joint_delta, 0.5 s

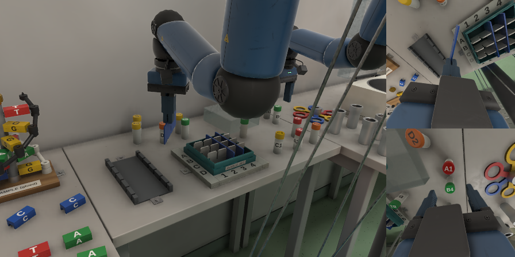R joints 14 8 86 0 -94 -14, 477 -316 91, 0 0 -100, 0 -100 0, 75. L joints -8 -2 107 0 -105 -35, 420 171 146, 1 0 -100, -68 -73 -1, 2. Torso joints 819. Base. Camera -217 525 452, 75 -51 -42, -55 -84 3

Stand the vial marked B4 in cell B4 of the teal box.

L353456534501508953498 B500500500
